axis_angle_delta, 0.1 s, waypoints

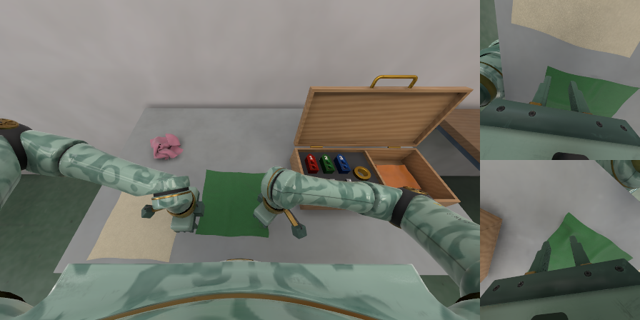R 275 -90 75, 0 0 -100, -69 72 0, 38. L 267 144 67, 0 -1 -100, 100 -1 0, 35. Base. Head 0 54. Camera 123 0 592, 58 0 -81, 0 -100 0

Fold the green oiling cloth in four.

right position: 0.6 0.0 0.4; rotation: 0.00 0.00 -1.00 9.5
left position: 0.6 0.2 0.4; rotation: 0.30 0.41 -0.86 0.5
base: 0.0 0.0 0.0
head: -0.1 0.0
